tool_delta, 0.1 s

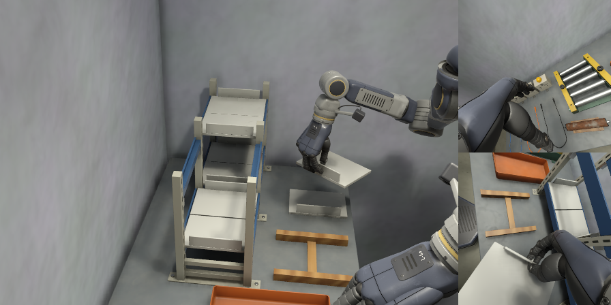R 268 772 1244, 28 93 24, -72 36 -59, 1, tips 15 41 124, 24 56 125, 6 58 124, -10 42 56, -22 41 51. L 188 503 436, 0 100 0, 100 0 3, 96, tips 15 12 123, 21 -106 124, 4 -106 125, -13 -107 122, -28 -104 102. Base. Camera 1812, 1 51 86, 100 -1 0

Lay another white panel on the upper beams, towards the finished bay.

R508504479501507519499t502515494i498493498m500495498r500500500l500500500 L500500500500500500500 B500500500
